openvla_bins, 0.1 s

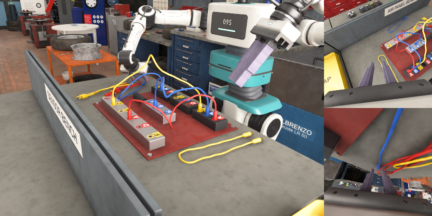R -101 -156 1398, 22 25 94, -96 -12 25, 30. L 197 -76 689, -56 78 26, -13 -40 91, 30. Base. Camera 1342, 1 -91 -41

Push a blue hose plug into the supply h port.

128 131 130 128 128 128 60 128 128 128 128 128 128 59 128 128 128
